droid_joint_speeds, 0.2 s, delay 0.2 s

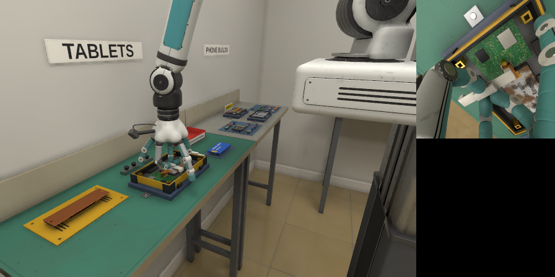R joints -14 47 114 0 18 105, 501 108 69, 0 0 -100, 0 -100 0, 11, tips 0 -13 133, 91 -30 144, 8 11 132, -8 11 132, -91 -30 144. Torso joints 866. Base. Camera 105 640 401, 43 -83 -35, -89 -46 1

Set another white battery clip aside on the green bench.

[-0.48, 0.05, -0.11, 0.00, 0.09, 0.48, 1.00, 0.000, 0.000, 0.000, 0.010, -0.004, -0.004, 0.005, 0.002, 0.005, 0.000, 0.000, 0.000, -0.010, -0.003, -0.005, 0.000, 0.000, 0.000, 0.00]
